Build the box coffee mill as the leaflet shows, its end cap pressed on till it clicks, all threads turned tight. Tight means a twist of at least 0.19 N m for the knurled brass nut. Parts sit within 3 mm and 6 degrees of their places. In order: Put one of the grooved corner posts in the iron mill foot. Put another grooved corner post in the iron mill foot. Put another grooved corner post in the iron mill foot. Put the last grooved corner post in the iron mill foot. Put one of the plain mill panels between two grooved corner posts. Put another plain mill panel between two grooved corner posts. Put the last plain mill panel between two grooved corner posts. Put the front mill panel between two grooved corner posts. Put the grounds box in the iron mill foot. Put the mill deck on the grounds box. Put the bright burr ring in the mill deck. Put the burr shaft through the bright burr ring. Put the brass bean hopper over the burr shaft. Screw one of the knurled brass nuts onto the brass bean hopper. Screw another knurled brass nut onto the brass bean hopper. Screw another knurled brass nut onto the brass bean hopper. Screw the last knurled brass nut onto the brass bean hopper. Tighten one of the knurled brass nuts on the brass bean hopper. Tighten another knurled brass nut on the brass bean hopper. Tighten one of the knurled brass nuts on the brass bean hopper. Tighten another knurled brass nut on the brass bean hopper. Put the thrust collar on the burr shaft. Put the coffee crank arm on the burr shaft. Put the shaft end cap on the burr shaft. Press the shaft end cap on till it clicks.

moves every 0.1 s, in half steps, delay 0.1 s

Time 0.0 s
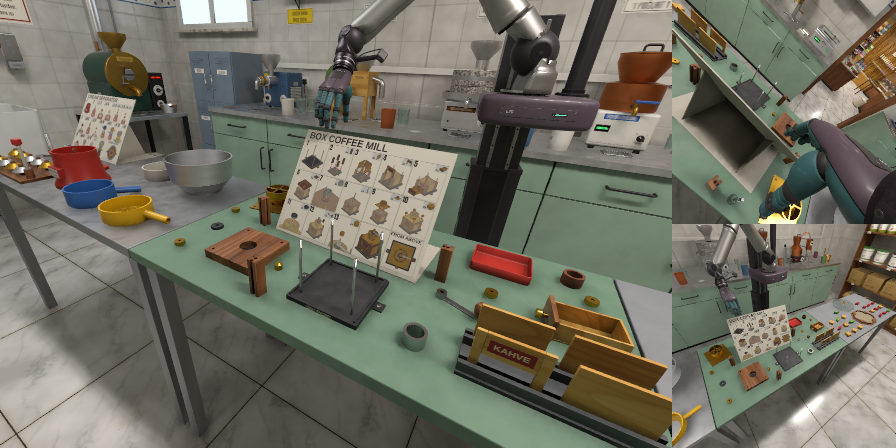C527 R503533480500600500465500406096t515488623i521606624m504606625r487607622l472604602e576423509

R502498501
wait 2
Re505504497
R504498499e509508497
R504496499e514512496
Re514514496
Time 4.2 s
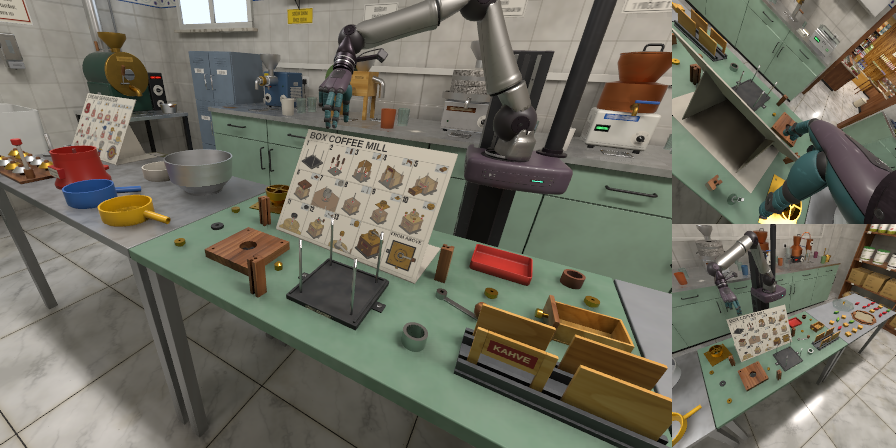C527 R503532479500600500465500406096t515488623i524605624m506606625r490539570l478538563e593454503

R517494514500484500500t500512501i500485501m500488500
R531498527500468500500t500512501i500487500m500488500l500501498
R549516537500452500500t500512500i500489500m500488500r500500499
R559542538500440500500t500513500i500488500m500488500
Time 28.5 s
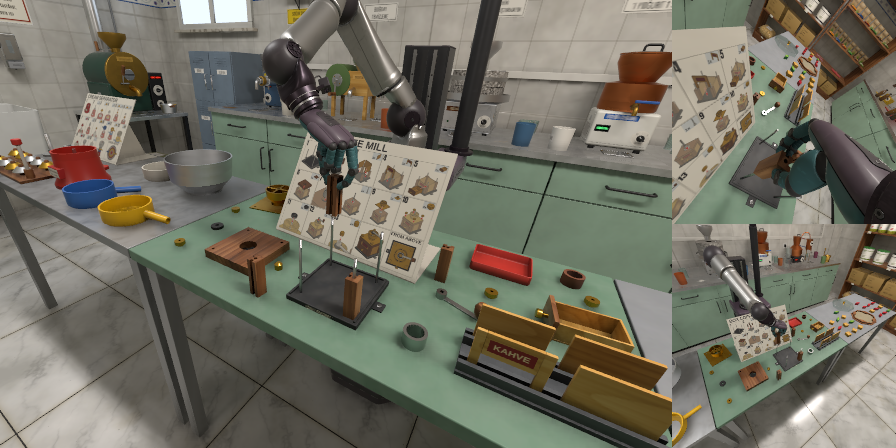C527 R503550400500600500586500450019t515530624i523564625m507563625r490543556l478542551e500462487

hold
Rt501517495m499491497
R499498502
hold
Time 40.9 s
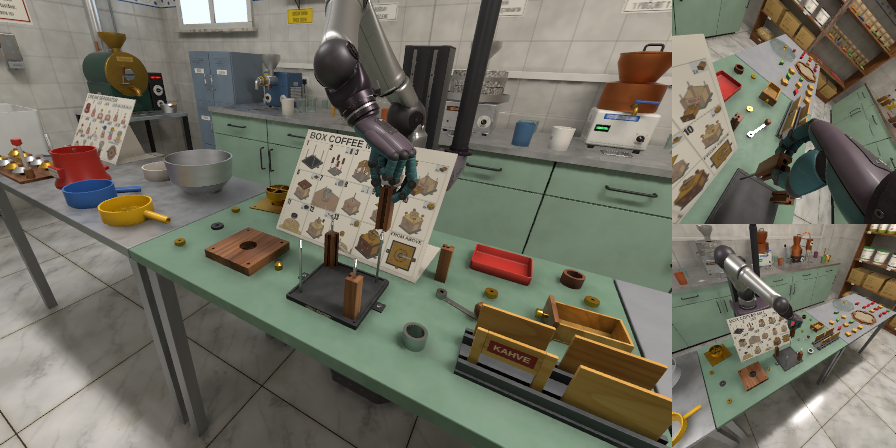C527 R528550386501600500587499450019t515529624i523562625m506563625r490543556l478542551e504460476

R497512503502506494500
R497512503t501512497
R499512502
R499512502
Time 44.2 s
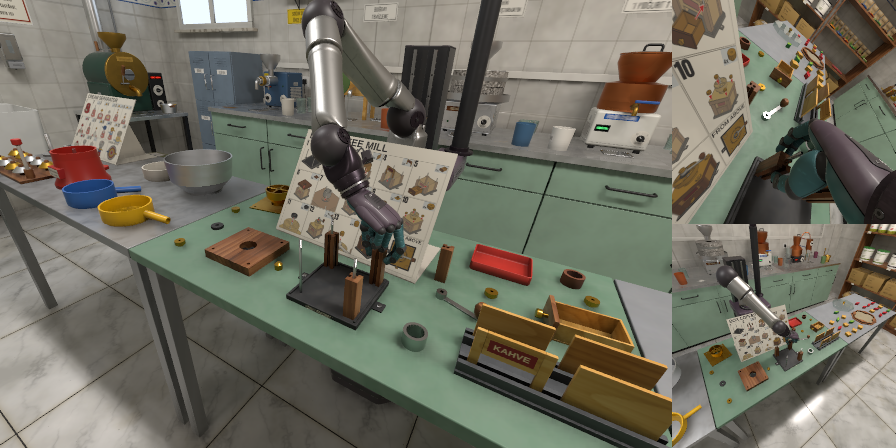C527 R527583386502600500585498447028t514525624i524567626m506568625r490543557l478541551e491477466

Rm500501500r500499503l500499504
Rr500498506l500500505
Rr500499504l501499504
Rl501499504
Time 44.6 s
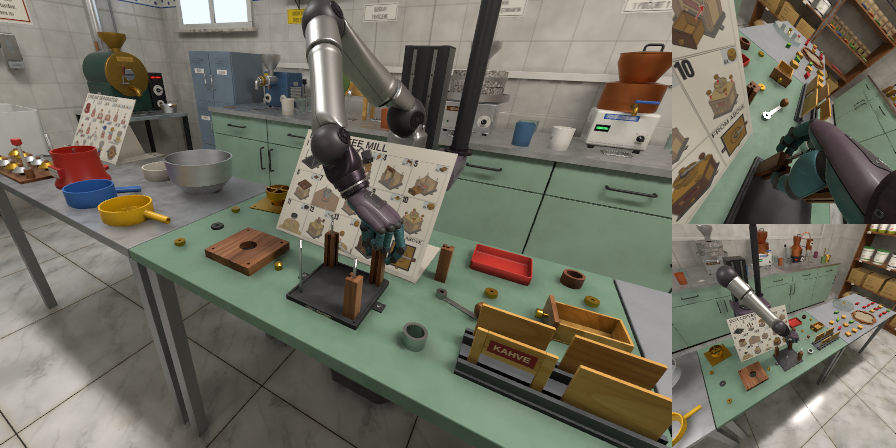C527 R527583386502600500585498447029t514525624i524569626m506569625r490541563l478540557e491477465

Rr500500502
hold
R501488503t501496500i500504500m500504500
R501468503r500499501l500500501
R501448503m500504500
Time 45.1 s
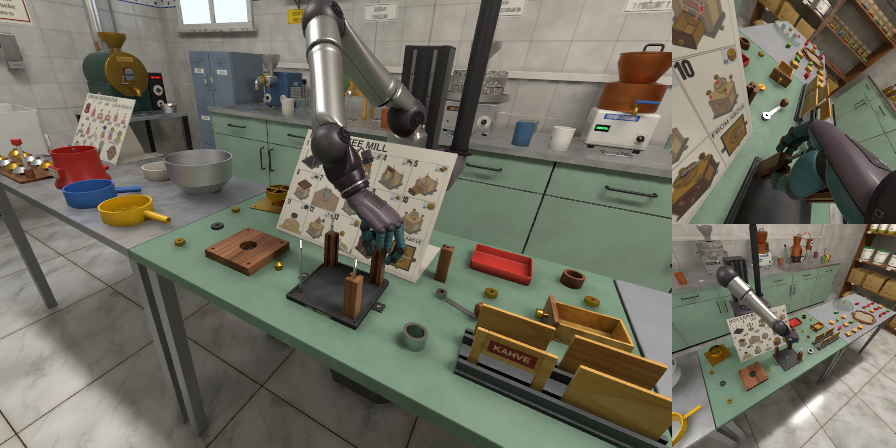C527 R527583386502600500585498447033t515523624i524571626m506571625r490541565l479539559e492475466

R499438502t500498500r500499501
R501438503500496500500
R502440501500490500500
R508444501500480500500
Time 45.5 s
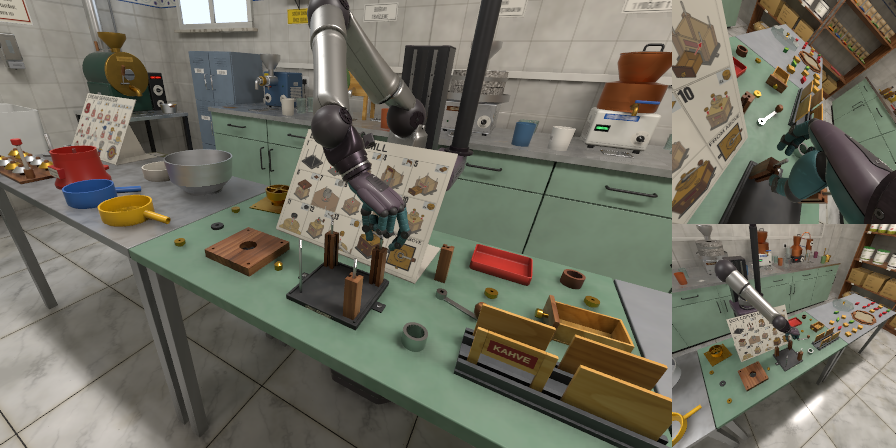C527 R527572387502600500585498448038t515520624i524573626m506573625r490540566l478539560e496470470

R519448500500468500500
R539460502500454500500
R560474504500440500500
R575490507500428500500
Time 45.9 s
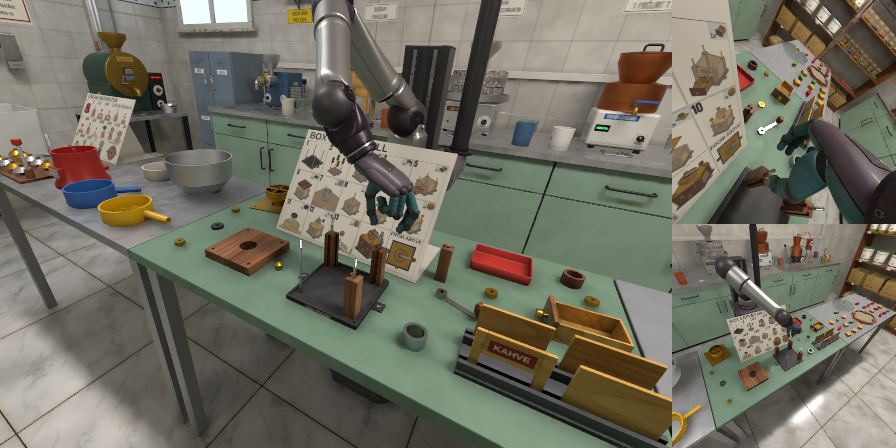C527 R531564386502600500594498467038t515520624i524573626m506573625r490540566l478539560e497470467

R581500509499422502500
R582508512499420502500
R581512515499420502500
R579516521500418500500
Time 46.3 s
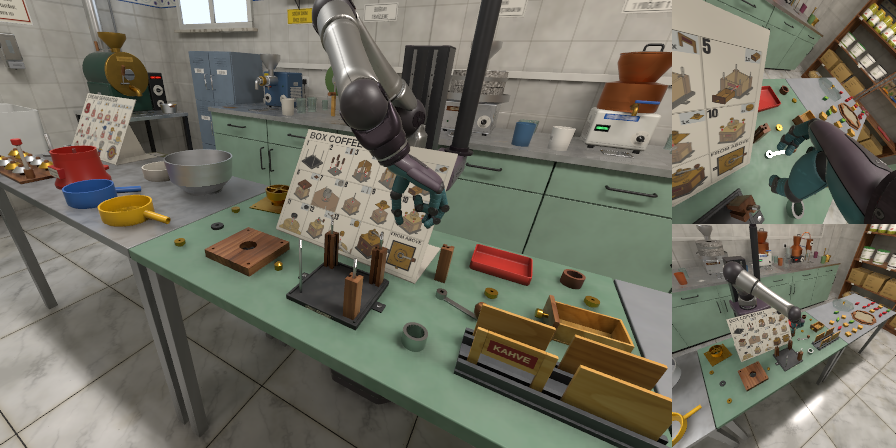C527 R545564388501600501599499513038t515520624i524573626m506573625r490540566l478539560e499475455

R576516524500418500500
R571516527500420500500
R568516530500422500500
R557520533500428500500
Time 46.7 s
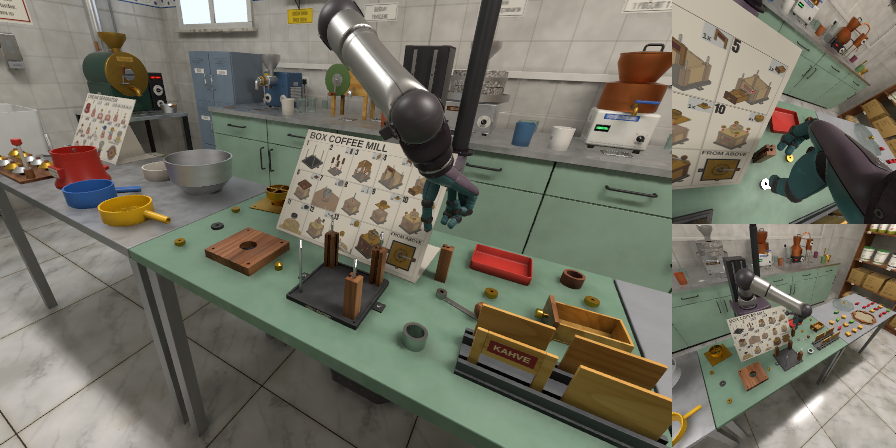C527 R558567391500600501581499559038t515520624i524573626m506573625r490540566l478539560e504481443

R540526532499436502500
R521534526497450501500
R510540516498464499500
R501534509500478500500
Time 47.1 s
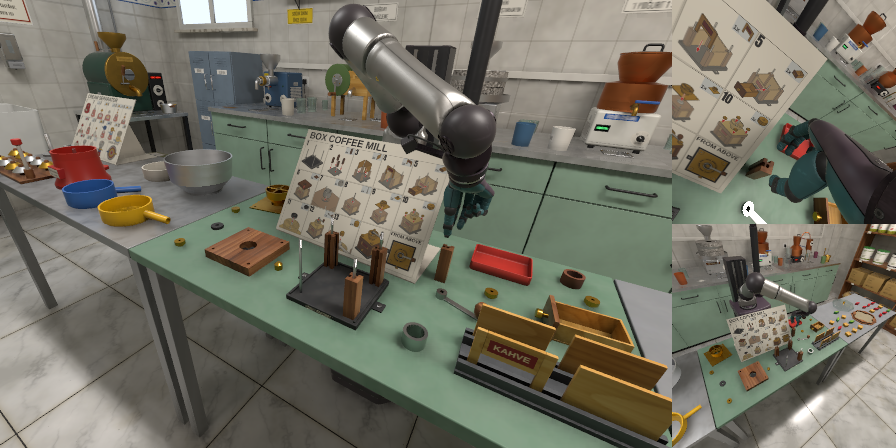C527 R565572396499600500554500584038t515520624i524573626m506573625r490540566l478539560e509484436

R501520504
R499506502
hold
hold
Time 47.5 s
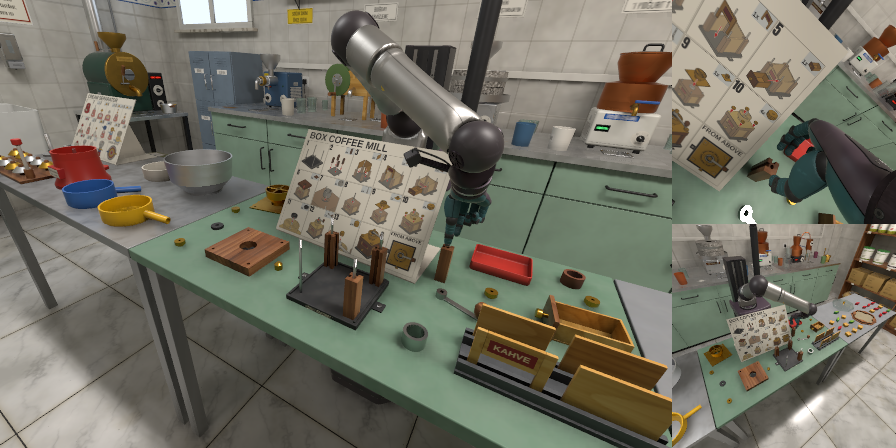C527 R565576396499600500548500588038t515520624i524573626m506573625r490540566l478539560e510486434

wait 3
R499520504
R499540504499502497500
R499554504
R499552502
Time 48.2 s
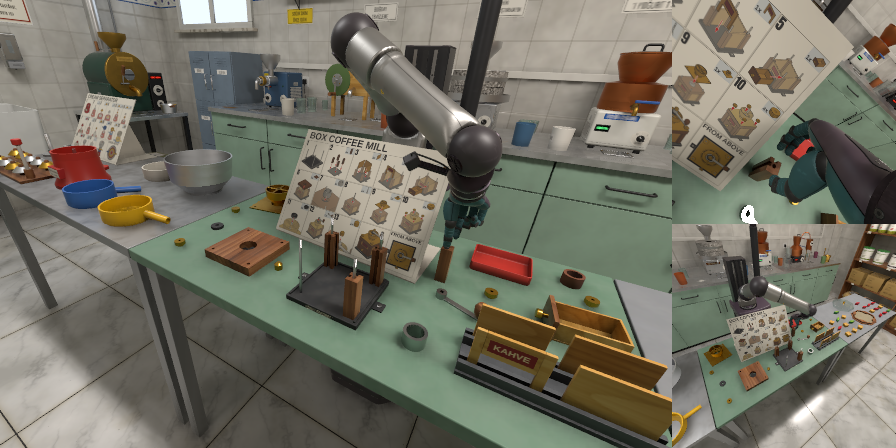C527 R565580396500600500549500587038t515520624i524573626m506573625r490540566l478539560e509489433

R501536503
hold
hold
hold
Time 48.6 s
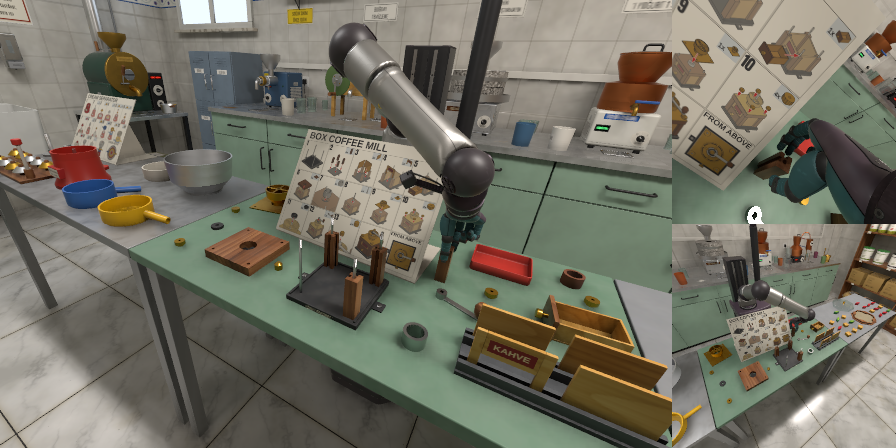C527 R566586396501600500549500587038t515520624i524573626m506573625r490540566l478539560e509492431

hold
hold
R497498503
hold
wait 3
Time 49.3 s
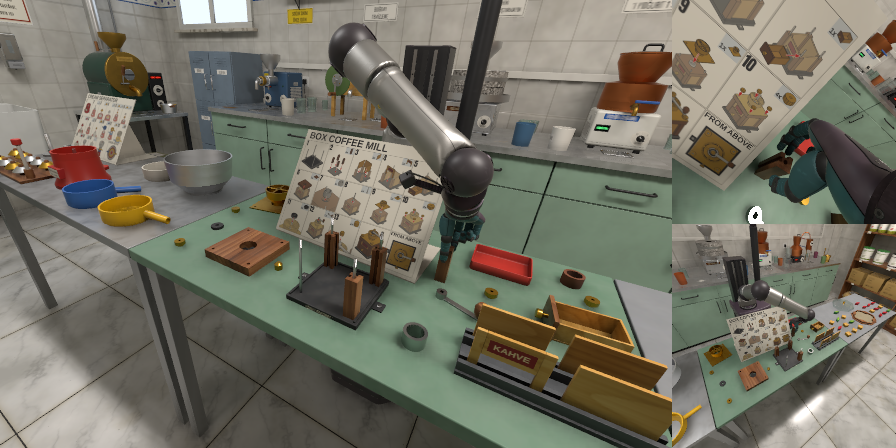C527 R565586397501600500549500587038t515520624i524573626m506573625r490540566l478539560e509491432

Rt500511500i500494500m500489500
hold
Rt500505500i500494500m500495500
Rt500504500i500494500m500497500
Rt501510497i499494498m500495498r500500499l501500499
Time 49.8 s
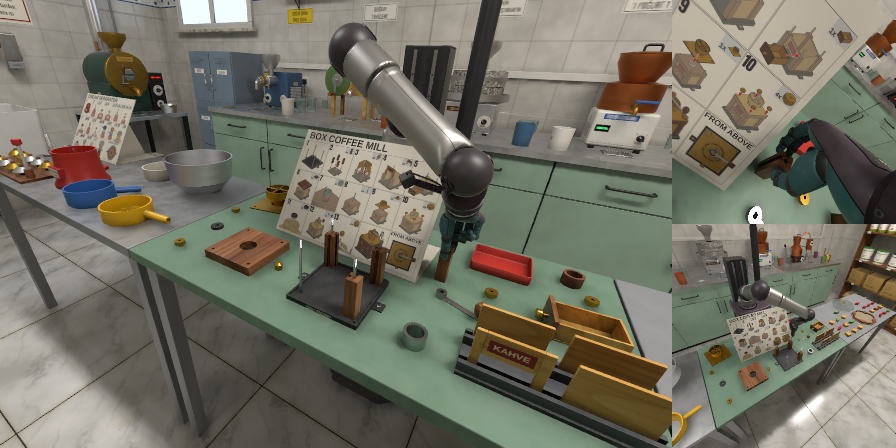C527 R565586397501600500549500587023t515528625i524566626m506566626r490540566l478539560e509491432

Rt502522493i498490497m500489496r500500497l501500497
Rt503527489i498488495m499487494
Rt502522492i498489497m499488495r500500497
R499486502500502500500i498488496m499487495r500500497l501500497
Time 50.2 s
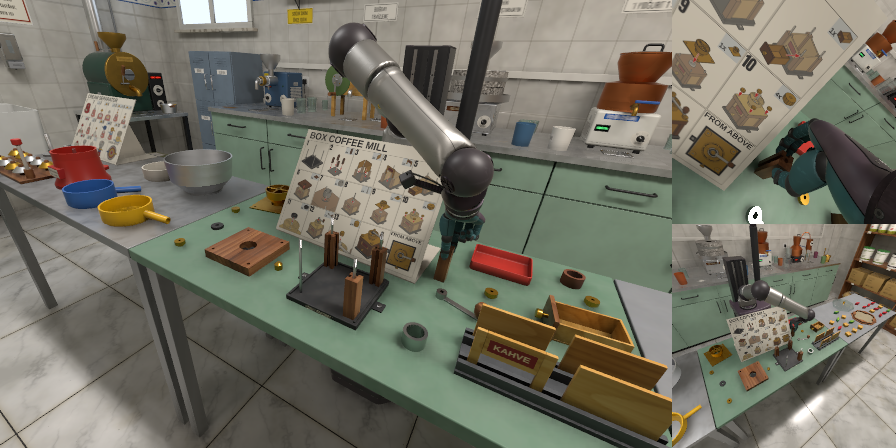C527 R565586396501600500549500587019t516531624i524565625m506564625r490540563l479539557e509491432

R498462499500504500500m500488495
R488438486500516500500t501520493r500500497
R469424459500536500500t501519494i499489497m500489496r500501497l500500498
R442424437500556500500t501518494i499490497m499490496l500500498
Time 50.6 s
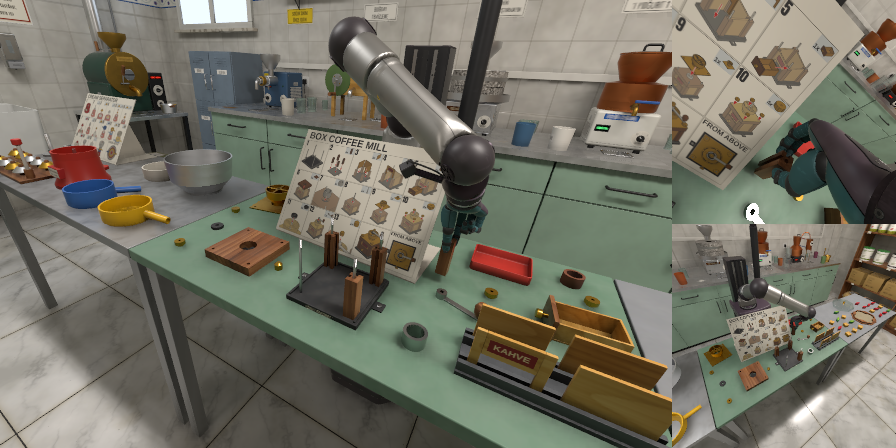C527 R564578394500600500557500582019t516531624i523565625m506564625r490540560l479539554e508487435

R415430425500568500500r500501497l500501498
R393436428500572500500t501517494i499491497l500501498
R378438436500574500500t500516495i499491498m500491496r500501498
R370440448500574500500l500501499
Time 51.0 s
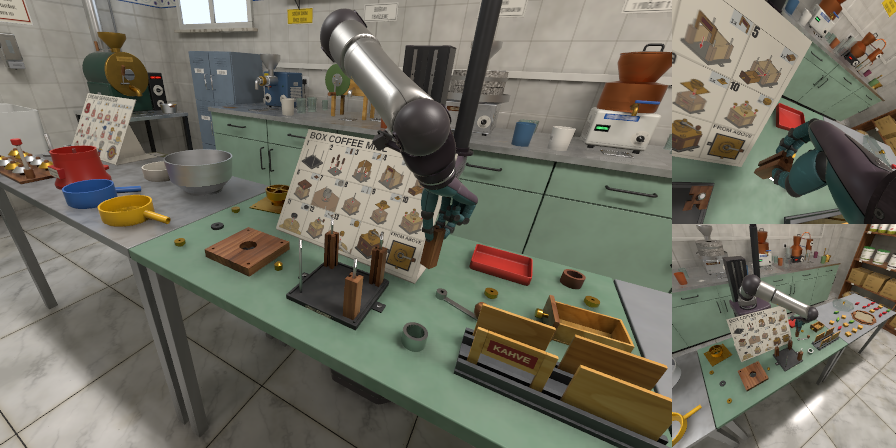C527 R547566381500600500586500552019t515530624i523564625m506564625r490541557l479540552e502484442

R364440461498574499500t501517495r499501499
R359442474497574501500
R356440483499576502500
R356442492500576500500t501516495i500493498m500491497r500502499l500501499
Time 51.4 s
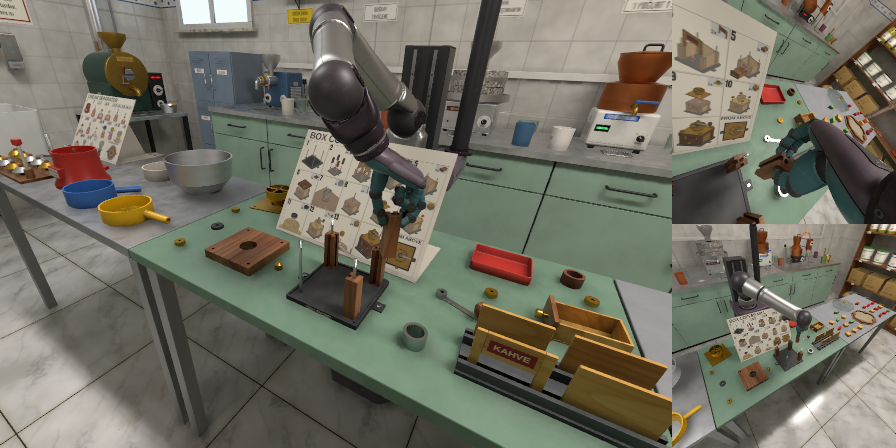C527 R523556375500600500600500509019t515530624i523564625m506564625r490542556l478541551e496480453

R357442501500574500500m500492497
R360448506498570499500t501515496
R362454511499566502500i499494498
R385478512500554500500t501514496
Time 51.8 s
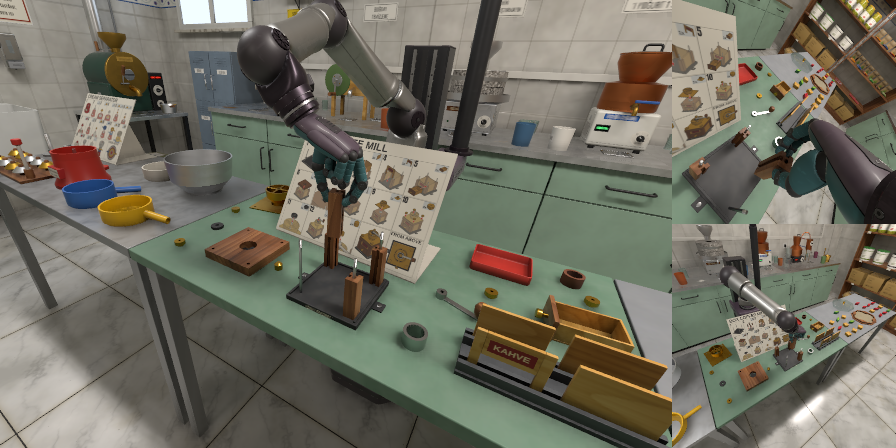C527 R498547375500600499594499466019t515530624i524564625m507564625r490543555l478542550e493476464

R424512509500536500500
R465530506500520500500
R489526503
hold
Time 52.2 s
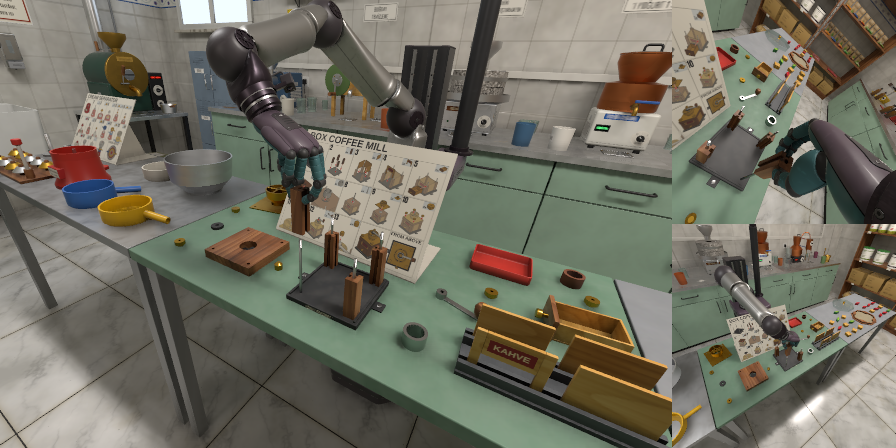C527 R487550376501600500587499450019t515530624i524564625m507564625r490543555l478542550e491477467

R501502503499500502500
hold
hold
hold
hold
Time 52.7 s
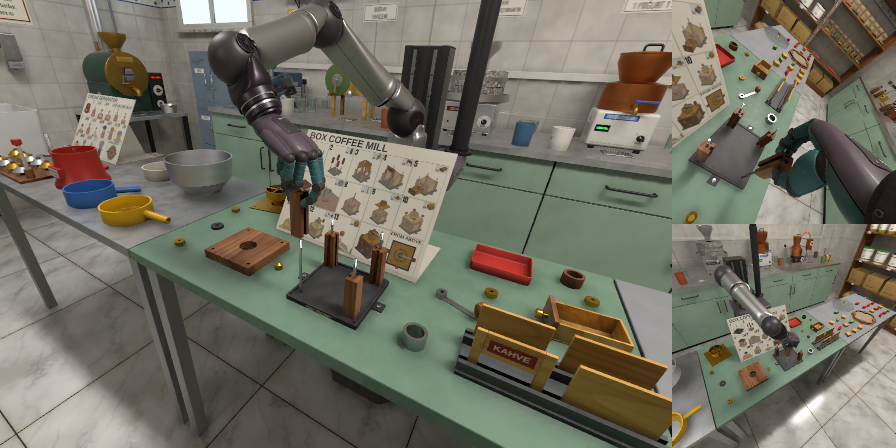C527 R487550376500600500587500450019t515530624i524564625m507564625r490543555l478542550e491477467

hold
hold
hold
R504498501
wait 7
R501506504496500501500
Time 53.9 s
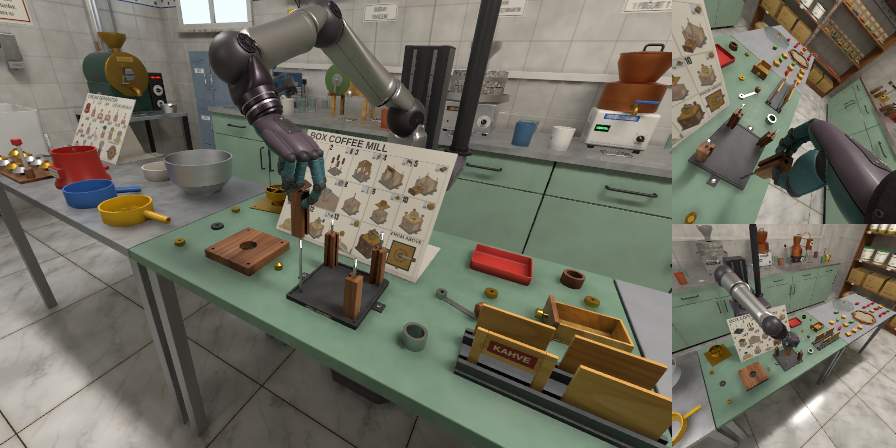C527 R488550376500600500587500450019t515530624i524564625m507564625r490543555l478542550e491476467

R501512504494500500500
R501518504
R501518503
hold
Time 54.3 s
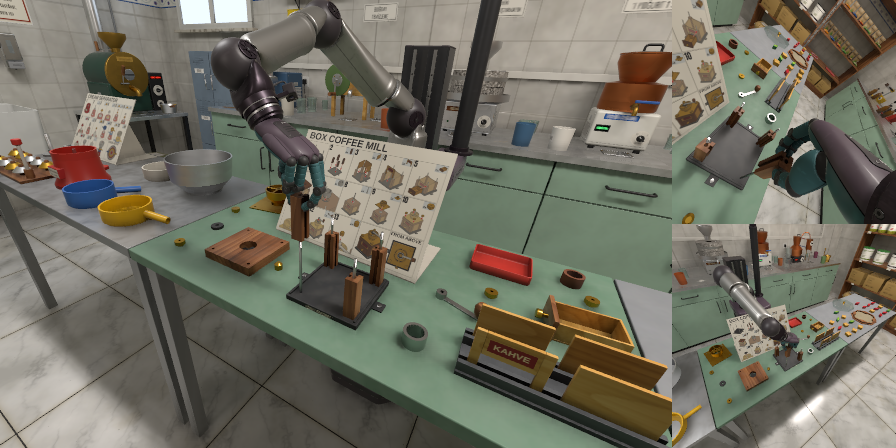C527 R488553376500600497587499450019t515530624i524564625m507564625r490543555l478542550e490477468

R499506502
Rt502515496
hold
R501498503
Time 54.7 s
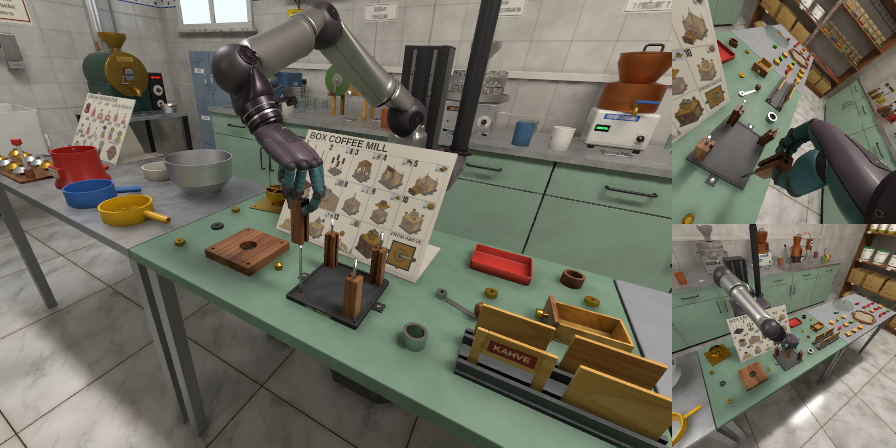C527 R488554376500600497587499450019t515530624i524564625m507564625r490543555l478542550e489477468

R501502503
R501522503
R501546503
R501570503
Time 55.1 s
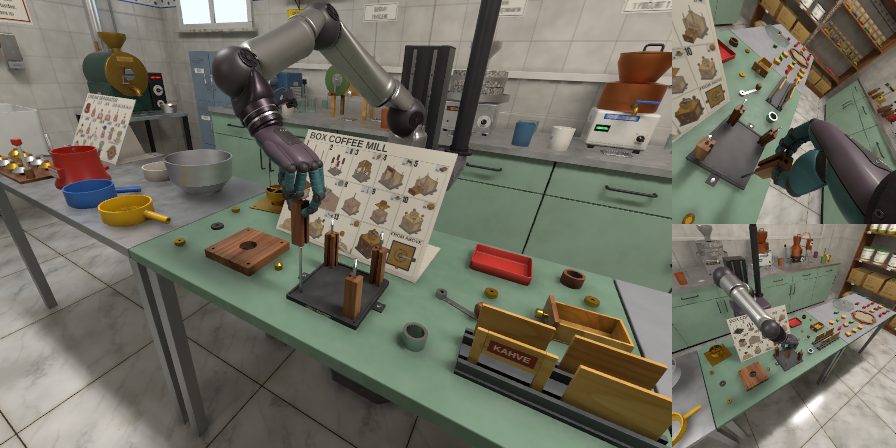C527 R488557376500600497587499450019t515530624i524564625m507564625r490543555l478542550e489479468

R502584501
R502588501
R502584501
R501570503499500497500
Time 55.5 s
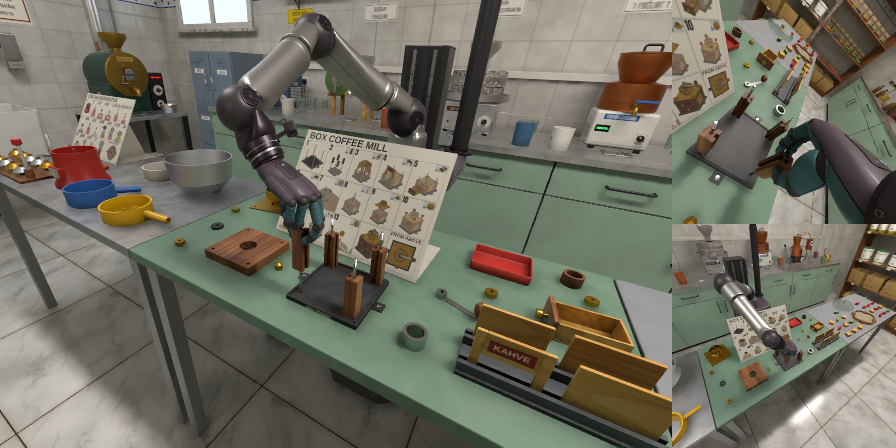C527 R488572376500600497587498450019t515530624i524564625m507564625r490543555l478542550e485485466

R503558503499500496500
R501542503501500496500
R501532503501500496500
R501524503499500502500
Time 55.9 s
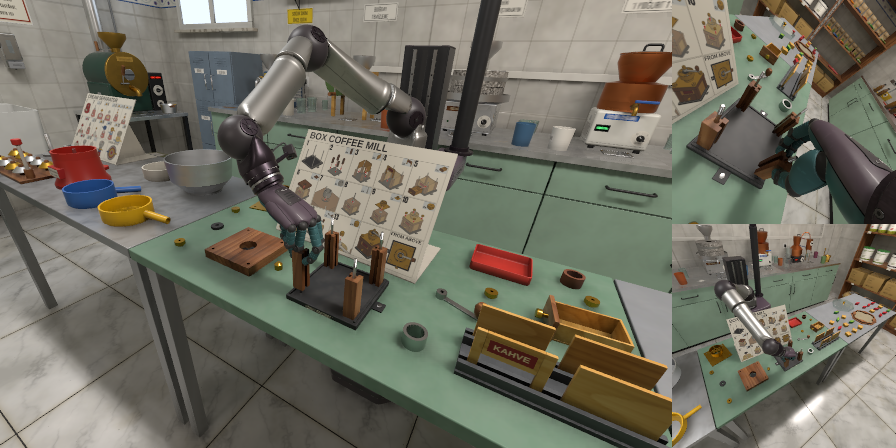C527 R488581376502600498587497450019t515530624i524564625m507564625r490543555l478542550e482491464

R501518503498500506500
hold
hold
hold
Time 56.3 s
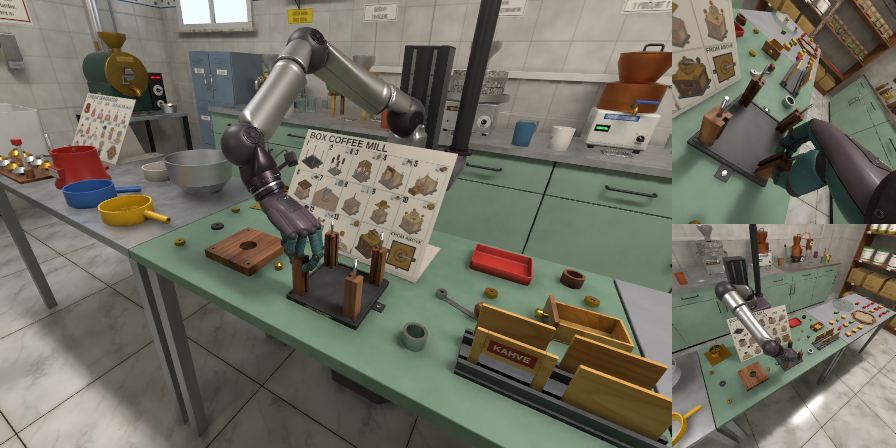C527 R488583376500600497587499450019t515530624i524564625m507564625r490543555l478542550e482491464

Rt501510497i500496499m499494497
Rt500504499i500499500m500498499
Rt500499500i500501500m500501500
Rt500497500i500503500m500503500
Rt500496500i500504500m500504500
hold
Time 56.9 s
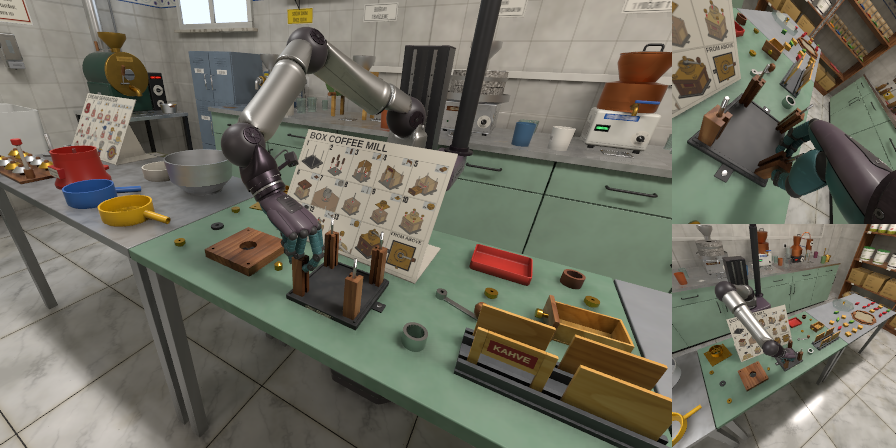C527 R488583376500600497587499450024t515527624i524566625m506566625r490543555l478542550e482491464

Rr500499502l500499501
Rr500496504l501498505
Rr500499505l500499504
Rr500497505l501498504
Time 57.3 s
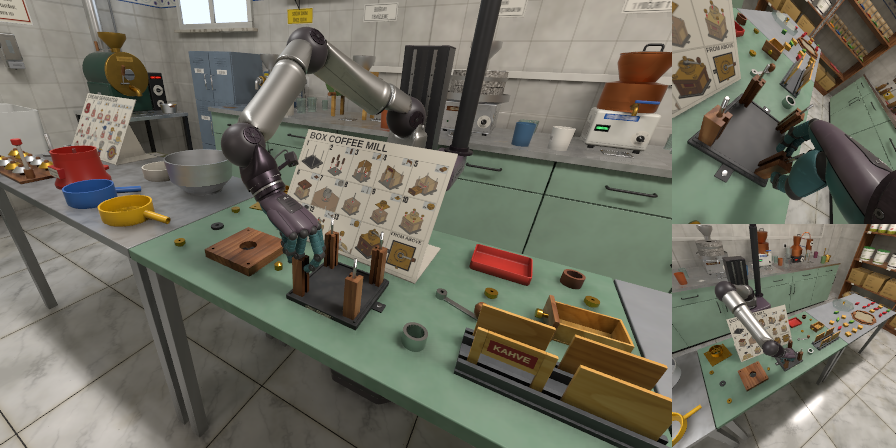C527 R488583376500600497587499450029t515525624i524569626m507569625r490541558l478540553e482491464

Rr500500506l501499504
Rl501499504
Rl500500504
Rr500500502l500500502
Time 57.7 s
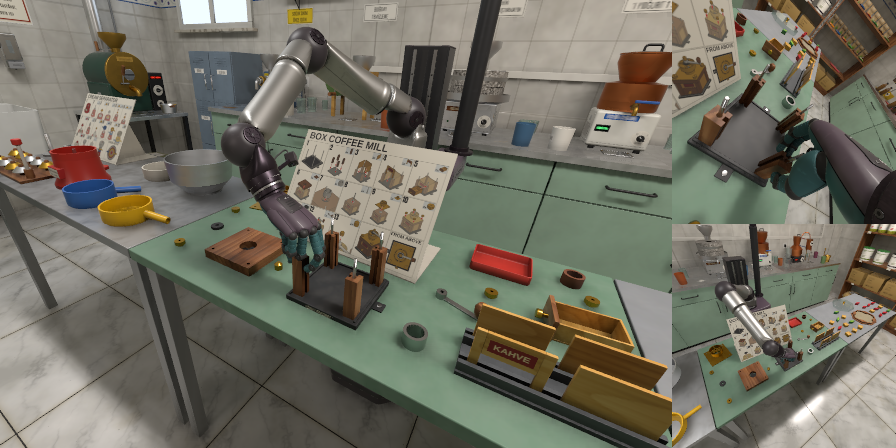C527 R488583376500600497587499450029t515525624i524569626m507569625r490540565l479539558e482491464

R502496501
R502480501
R502460501
R501436503
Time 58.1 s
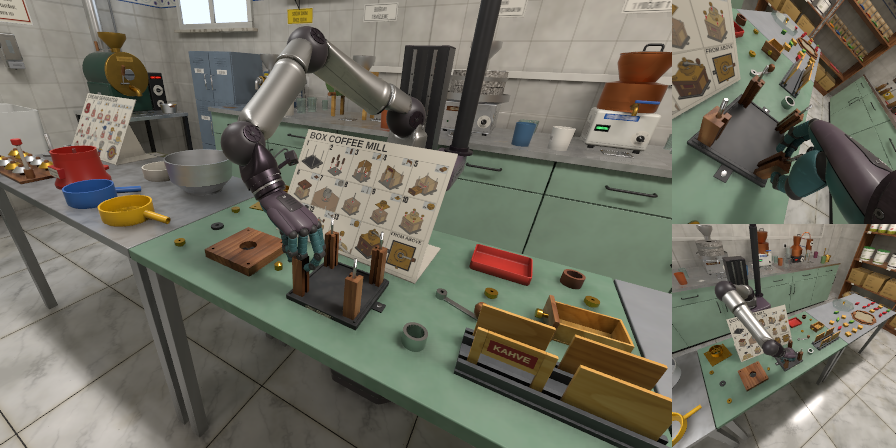C527 R488581376500600497587499450029t515525624i524569626m507569625r490540566l478539559e483489464

R501422503
R501426503
R501440503
R499464502
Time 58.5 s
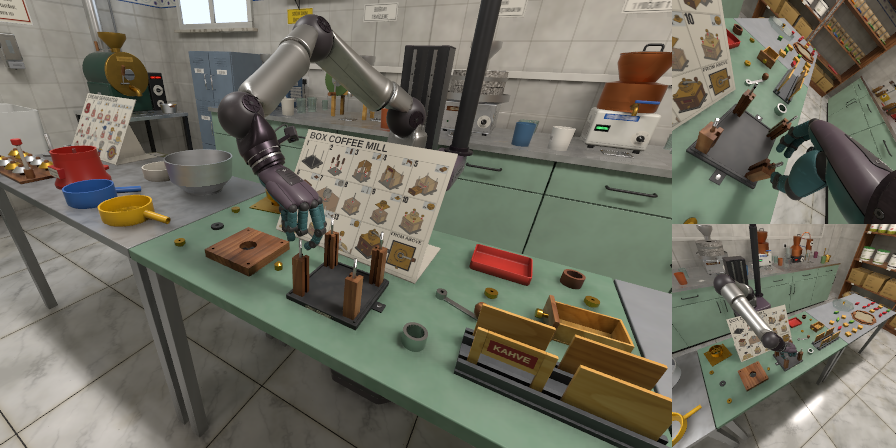C527 R488568376500600497587499450029t515525624i524569626m507569625r490540566l479539559e486483466

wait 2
R502498501
hold
R504496501t500504500i499495500m500496500
R516484495500510500500t501509498i499495499m500496499r500500499l500500499
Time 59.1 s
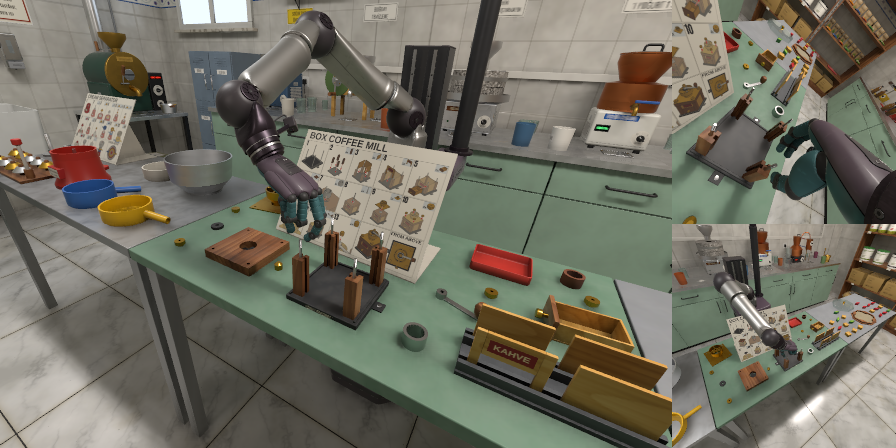C527 R488566376500600497587499450029t515525624i524569626m507569625r490540566l479539559e486482467

R534470486500524500500t500504500i500496500m500496500r500500501l501500500
R561456467500540500500t501510498i499495499m500495499r500500499l500500499
R584448453500554500500t499498501i500500501m500500501r500500501l500500501
R602448438500562500500t500506499i499496499m500496499r500500499l500500499
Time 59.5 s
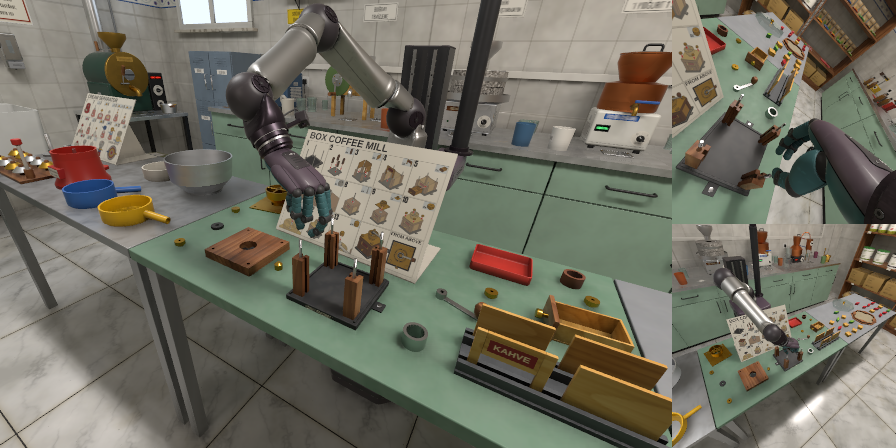C527 R494561373499600497578499437015t516533623i523563625m507563625r490540566l479539559e493474467

R610452432500568500500t499495501i501502500m500502500r500500501l500500501
R615460428500568500500m500501500
R617468428500568500500
R619476431500566500500
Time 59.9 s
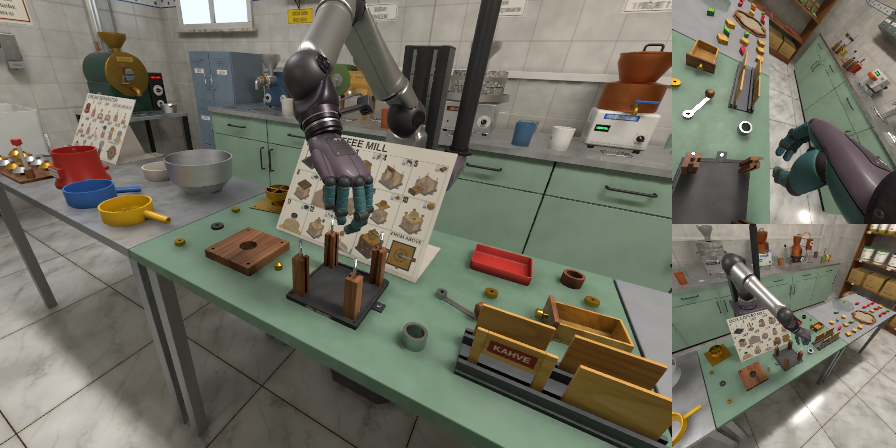C527 R513554360499600499547499412018t515530624i524564625m507564625r490540566l478539560e510462462

R620484433500564500500e639462446
R622494440500562500500e637476447
R625504445500560500500e634488448
R623516455498558499500e633500450
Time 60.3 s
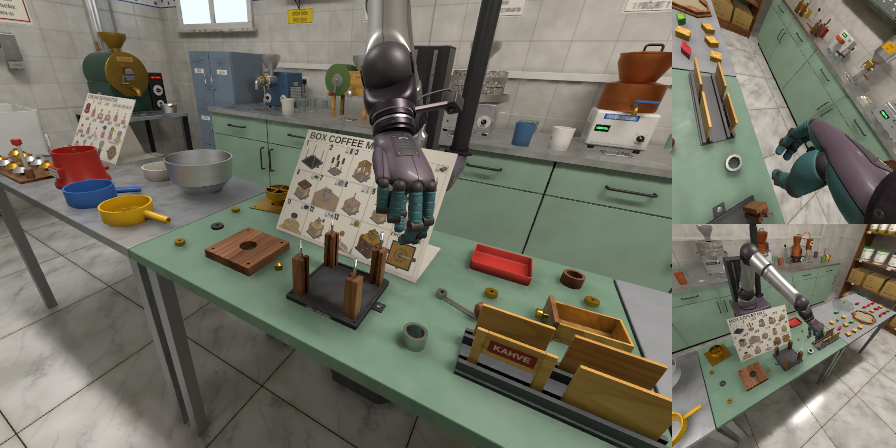C527 R534552349499600500510500400020t515529624i524564625m507564625r490540566l478539560e534457452

R623526464498556499500e639510452
R624538474500554500500e649520455
R625548483499552502500e658530460
R619560494499548502500
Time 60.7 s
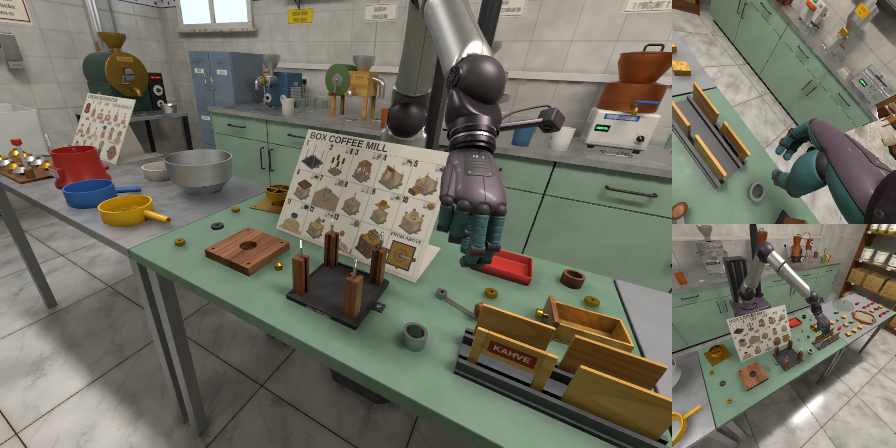C527 R556557342501600500477501403020t515529624i524564625m507564625r490540566l478539560e558459444

R606572502499544502500
R580574507499534502500
R548570507499522502500
R520550504
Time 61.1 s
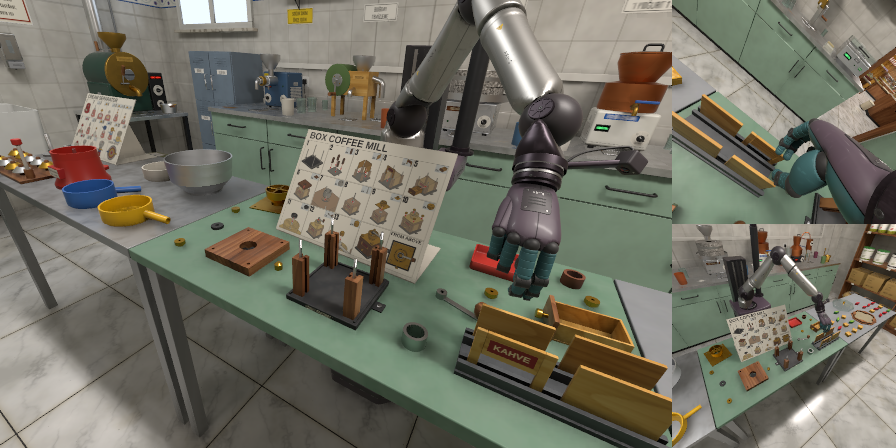C527 R574569342500600500454500411020t515529624i524564625m507564625r490540566l478539560e578467440

R505528504
hold
hold
hold
